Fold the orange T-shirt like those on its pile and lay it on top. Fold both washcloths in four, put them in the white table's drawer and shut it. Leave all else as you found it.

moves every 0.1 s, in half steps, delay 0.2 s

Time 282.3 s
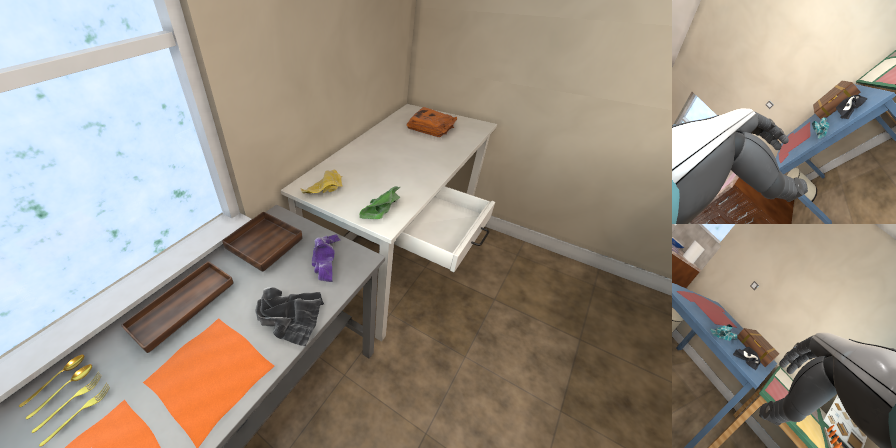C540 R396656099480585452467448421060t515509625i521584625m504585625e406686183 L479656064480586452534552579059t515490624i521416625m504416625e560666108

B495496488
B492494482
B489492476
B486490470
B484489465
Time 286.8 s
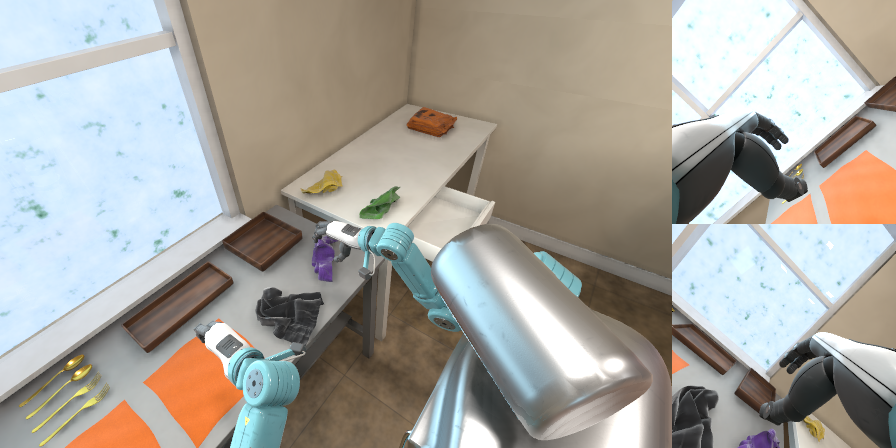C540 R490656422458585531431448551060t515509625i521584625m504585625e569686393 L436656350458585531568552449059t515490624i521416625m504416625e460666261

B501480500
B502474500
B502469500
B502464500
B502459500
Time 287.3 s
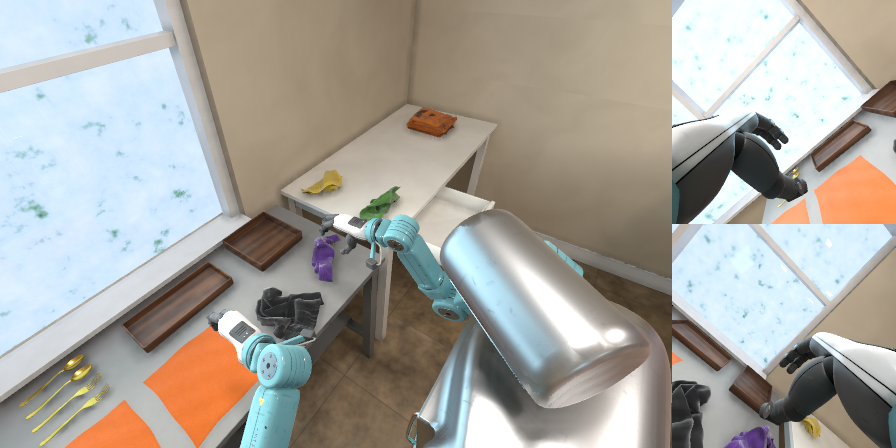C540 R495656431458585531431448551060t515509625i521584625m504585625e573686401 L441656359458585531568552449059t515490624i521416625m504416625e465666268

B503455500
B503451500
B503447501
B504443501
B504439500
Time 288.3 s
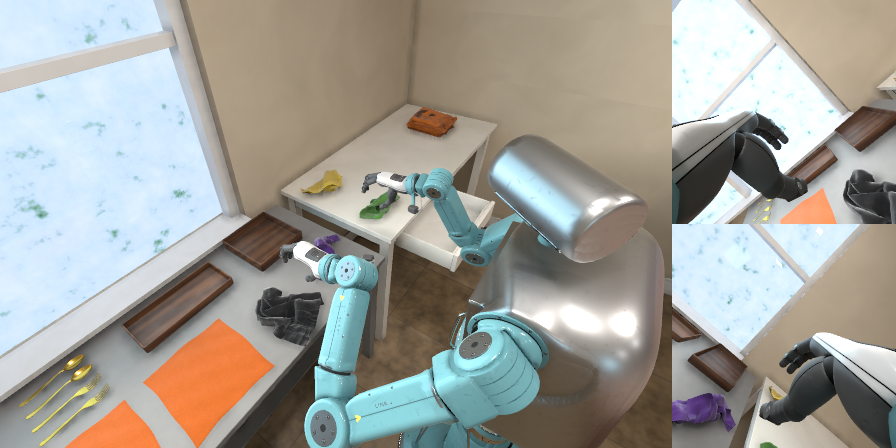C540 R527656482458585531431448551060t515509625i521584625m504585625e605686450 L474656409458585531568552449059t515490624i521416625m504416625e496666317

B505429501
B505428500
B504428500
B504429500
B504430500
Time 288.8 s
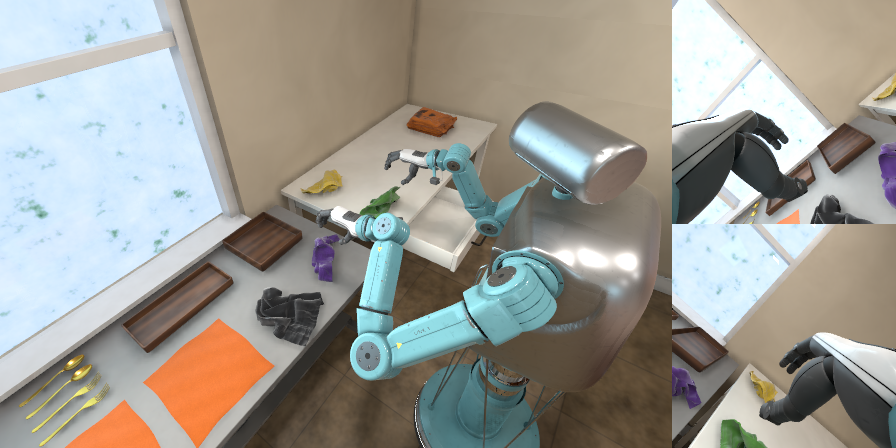C540 R549656515458585531431448551060t515509625i521584625m504585625e626686483 L495656443458585531569552449059t515490624i521416625m504416625e518666350

B504432500
B504434501
B504436501
B504439500
B504442500
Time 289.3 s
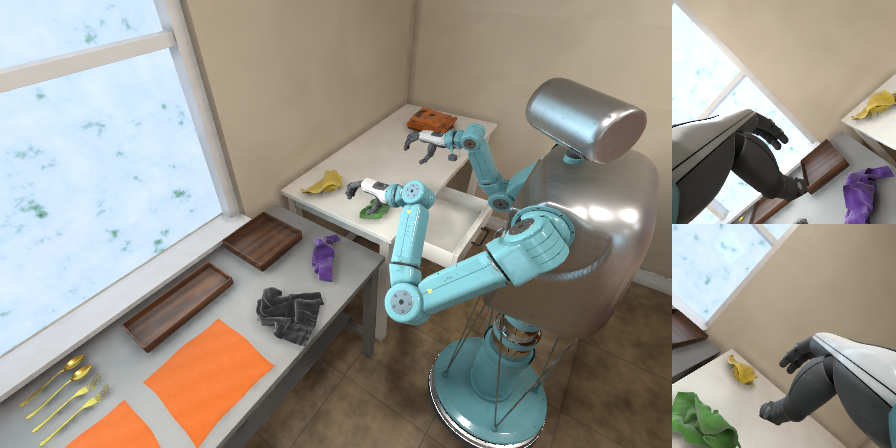C540 R569656547458585531431448551060t515509625i521584625m504585625e647686516 L516656475458585531569552449059t515490624i521416625m504416625e539666383

B504445500
B503449500
B503453500
B503458500
B502462500
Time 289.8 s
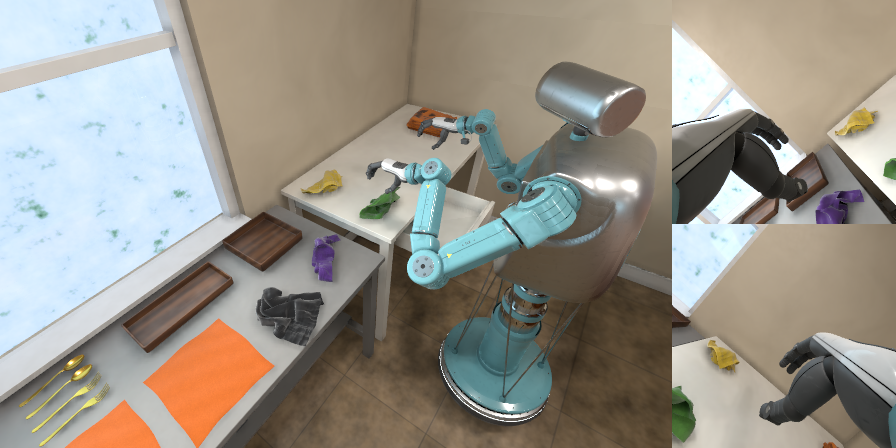C540 R586656574458585531431448551060t515509625i521584625m504585625e664686543 L533656501458585531569552449059t515490624i521416625m504416625e556666410

B502467500
B502473501
B501478501
B501483500
B501489500
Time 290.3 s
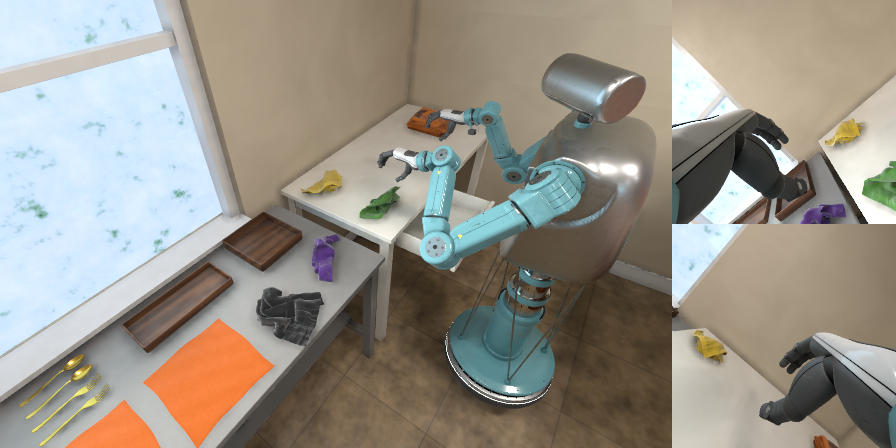C540 R596656590458585531431448550060t515509625i521584625m504585625e675686560 L543656517458585531569552449059t515490624i521416625m504416625e567666427

B500495500
hold
hold
hold
hold
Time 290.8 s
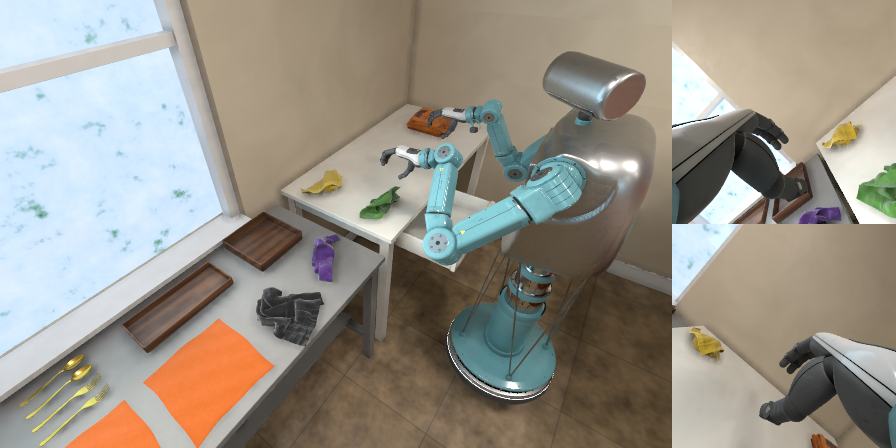C540 R598656593458585531431448550060t515509625i521584625m504585625e678686564 L545656520458585531569552449059t515490624i521416625m504416625e570666431

R494506497499500499500e499498504 L497506503499500499500
R486510492497500497500t500499500i500501500m500501500e497494511 L492514506497500497500
R474520486496500493500e493488516 L485524513496500493500
R463530481493500490500t500498500i500502500m500502500e488484519 L479534519494498489500
R451540476491500486500e481478520 L474546522491498486500
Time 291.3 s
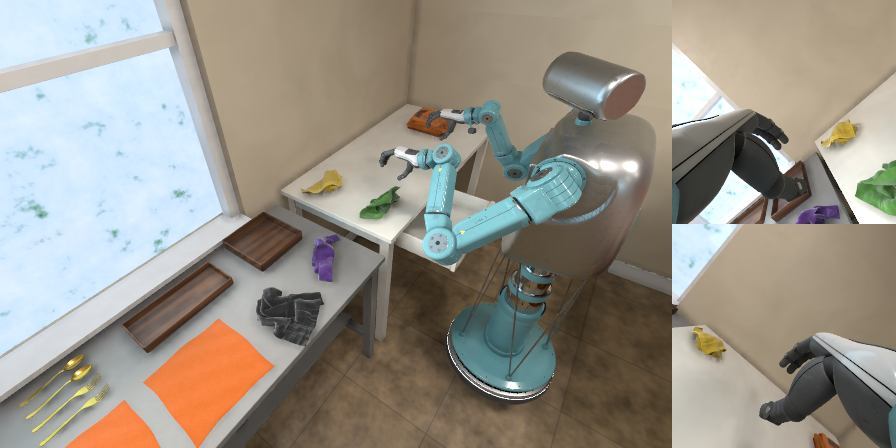C540 R596658592459586530430450551061t515509625i521585625m504585625e678686565 L544658521459587530569550448059t515490624i521416625m504416625e570666432

R446546473488500483500t500498500i500502500m500502500e472478515 L468554525488498486500
R441550469487498482500e468472516 L465562531490500485500
R436554466485498483500t500498500e464468521 L464566532488500483500
R436558466485500483500i500501500e461466518 L463568531488498483500
R437560468487500482500i500501500m500501500e459462514 L461570532490498485500
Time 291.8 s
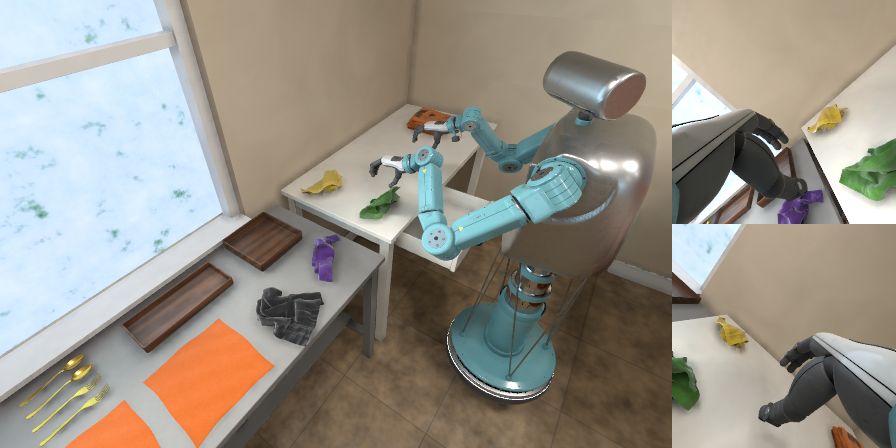C540 R583670584473594521424466555065t515507625i521587625m504587625e671680570 L536672528471594521576535445059t515490624i521416625m504416625e571667437

R440558470488498483500i500501500e459460511 L464570532490498485500
R447556474487498485500t500498500i500502500m500502500e460468498 L467566529491498486500
R454552478488500486500 L471564525493500490500
R461548483491500489500 L474560522494500492500
R470546485493500490500 L478560520496500493500
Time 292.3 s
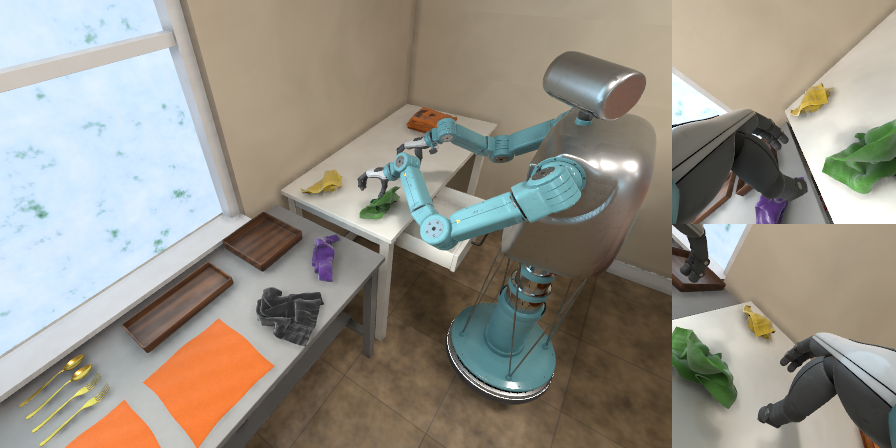C540 R567686576488599509420485558069t515505625i521589625m504589625e660670573 L527691536485598511581518444059t515490624i521416625m504416625e572667447

R474546489491500492500 L482560522497500494500
R477548492491500492500 L485562519497500497500
R481546493494498492500 L486558517497500497500
R486534495497498494500 L489546514
R491522497497500497500 L493530510500500497500
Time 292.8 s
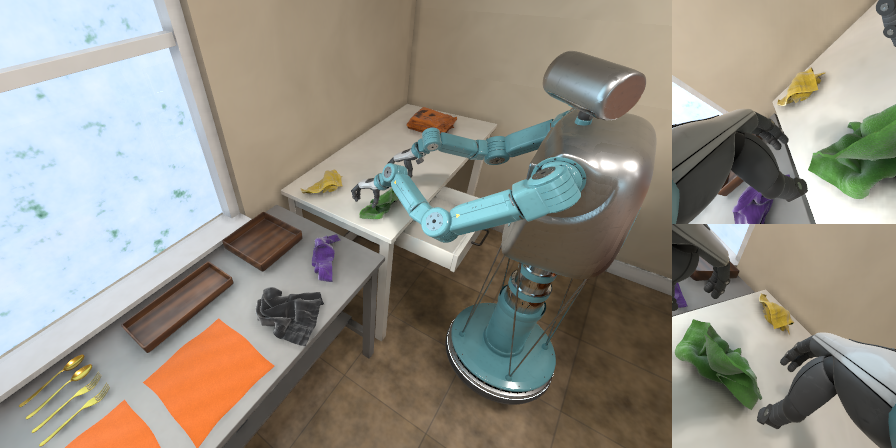C540 R560699573498600501419497559070t515504625i521589625m504589625e653668566 L522708541491599506582511443059t515490624i521416625m504416625e574667455

R496512499 L497516506
L499504501
hold
hold
hold
hold
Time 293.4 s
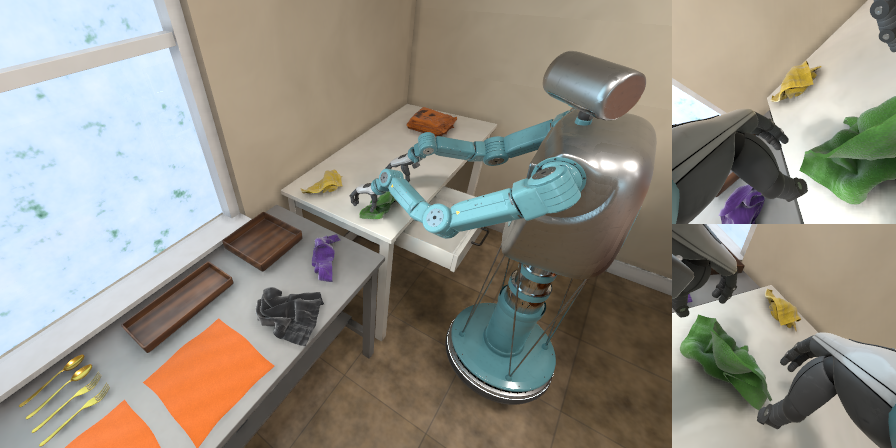C540 R559703572500600500419500559070t515504625i521589625m504589625e651667564 L521713543492600506582510443059t515490624i521416625m504416625e576667460

R500508500 L499508501
R501516499 L497518503499500499500
R501526499 L497528503
R503534500 L496534504497500497500
R503540500 L496540504497500497500
R503538500 L494538506497500497500
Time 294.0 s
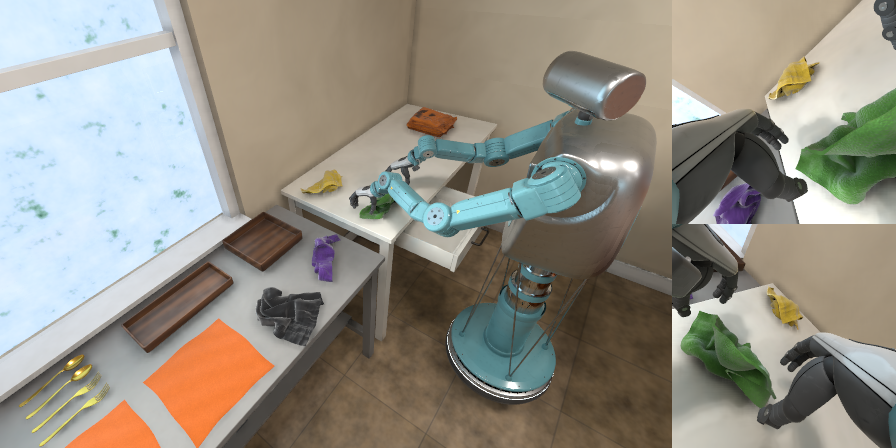C540 R559707572500600500419500559070t515504625i521589625m504589625e651668563 L521718543493600505582508443059t515490624i521416625m504416625e577667461

R501530499 L496532504497500497500
R501522499 L497522503
L497512500
hold
R500500500
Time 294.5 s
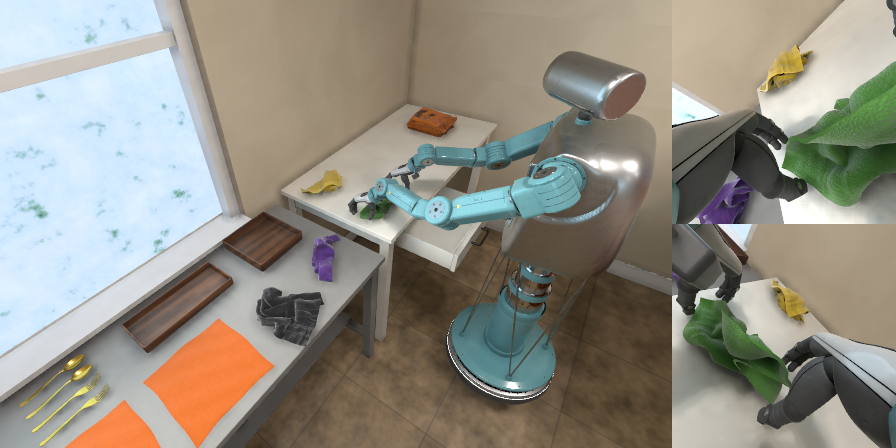C540 R559715572500600500419500559070t515504625i521589625m504589625e653671562 L519726544496600503582505443059t515490624i521416625m504416625e579665467

Rt500501500i500498500m500497500 Lt501498500i500503500m500503500
Rt500503500m500498500 Lt501494500m500502500
Rt501517500i499489500m500494500 Lt500498500i500502500m500502500
Rt500502500i500498500m500499500
Rt500509500i500493500m500495500 Lt500499500i500503500m500503500
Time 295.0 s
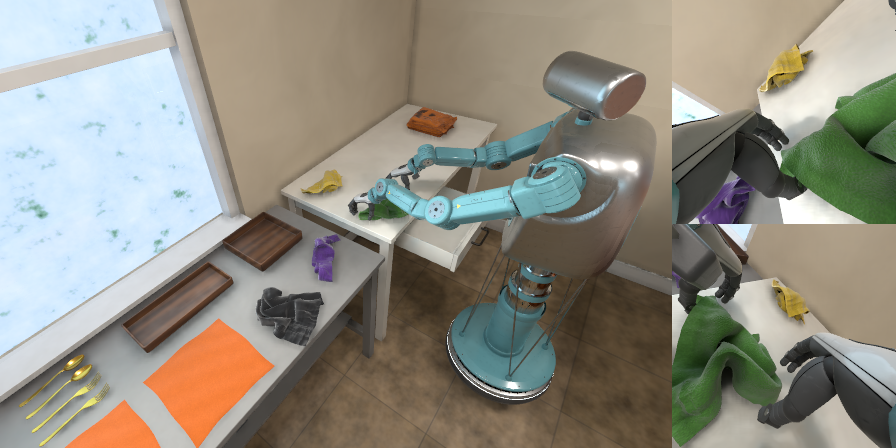C540 R559715572500600500419500559066t515506625i521587625m504587625e653671562 L519726544495600503582505443054t515487624i521418625m504418625e579665467

Rt499496499i500501500m500499500 Lt500496500m500501500
Lt501487499i500508499m500504499
Lt500497500i500502500m500502500
Rt500501500i500498500m500497500 Li500501500m500503500
Rt500507500i500496500m500498500 Lm500502500
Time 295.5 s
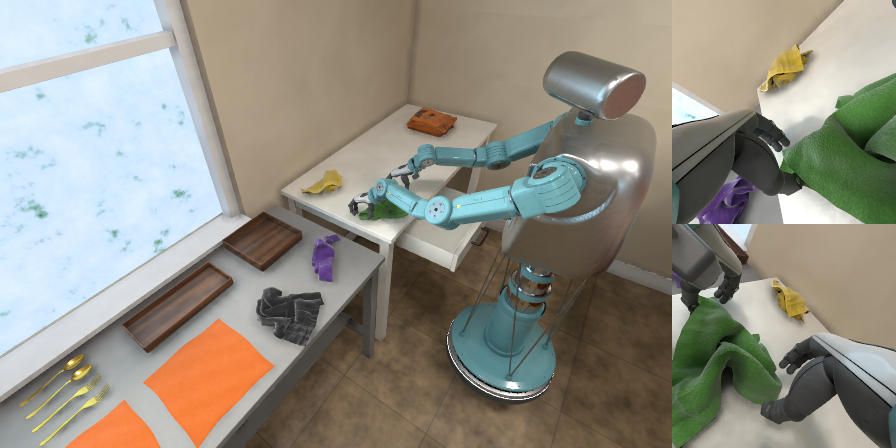C540 R559715572500600500419500559057t515511624i521583626m504584625e653671562 L519726544495600503582505443042t516480624i521424625m504421625e579665467

Rt500503500i500498500 Lm500502500
Rt500507500i500496500m500498500
Rt500501500i500498500m500497500 Lt500498500i500502500m500502500
Rt500502500i500497500m500499500 Lt500496500m500501500
Rt501510499i500493499m500496500 Lt501485498i500509499m500504499
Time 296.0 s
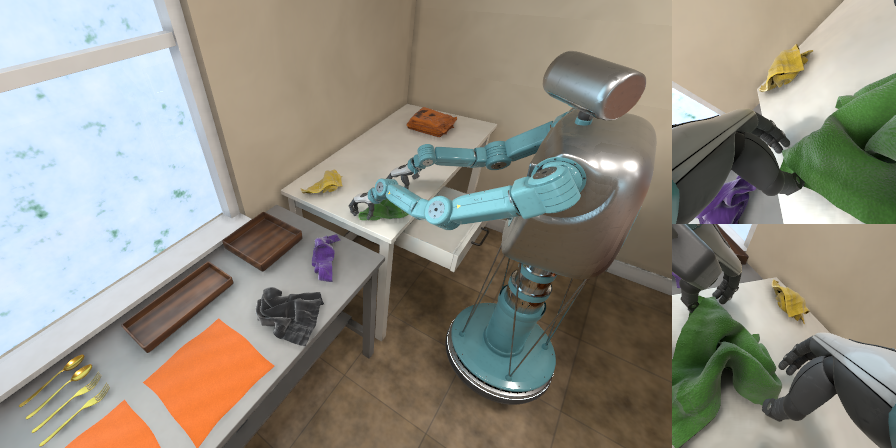C540 R559715572500600500419500559049t515516624i521579626m504581625e653671562 L519726544495600503582505443044t515482624i521424625m504424625e579665467

Rt500499500i500499500m500498500 Lt500497500i500502500m500501500
Rt500500501i500499500m500498500 Lt501489498i500508499m500505499
Rt499498500m500497500 Lt499504501i500500501m500501501
Rt500502500i500497500 Lt500499500i500502500m500501500
Rt500503500m500495500 Lt501487497i500509498m500505499
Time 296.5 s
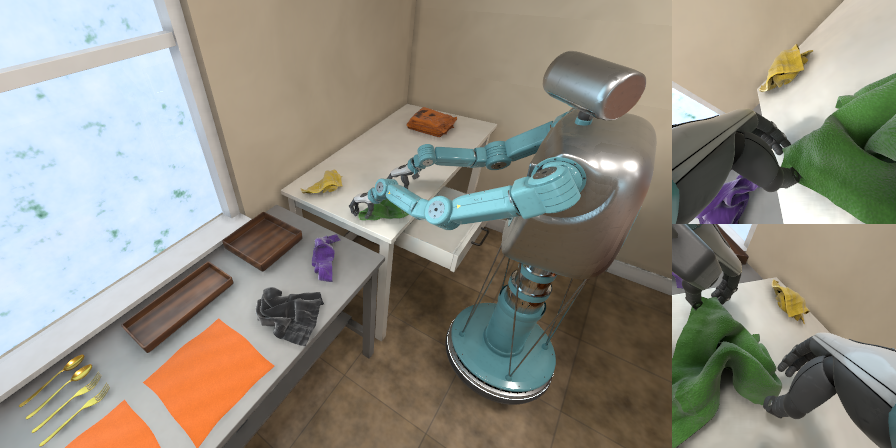C540 R559715572500600500419500559043t515518625i521575625m504577625e653671562 L519726544495600503582505443027t516472623i521431625m504428624e579665467

Rt501509499i500495499m500498500 Lt502473491i499518495m500510497
Rt500501500i500499500m500498500 Lt502473490i499517494m500510497
Rt500505499i500496500m500498500 Lt501484493i499511496m500508498
Rt501516496i500489498m500493499 Lt501490497i500508498m500504500
Rt500501500i500498500m500497500 Lt501495499i500506499m500501501
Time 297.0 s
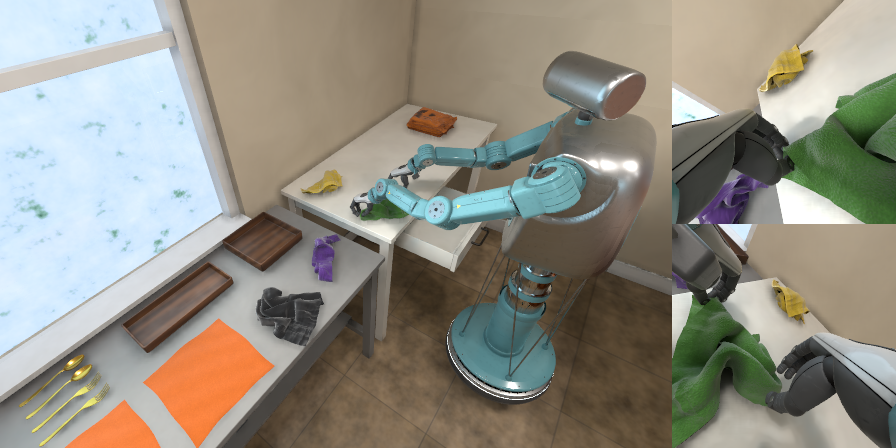C540 R559715572500600500419500559033t516524624i521571625m504573625e653671562 L519726544495600503582505443001t516456619i520442622m504438622e579665467

Rt500508499i500495499m500496499 Lt500499501i500504500m500499502
Rt499495502i500502501m500499500 Lt500500501
Rt500498500m500500501 Lt500502501i500503500
Rt500506499i500495499m500497500 Lt500500501i500504499m500501500
Rt500500501i500498501m500496501 Lt501493498i500507498m500503499
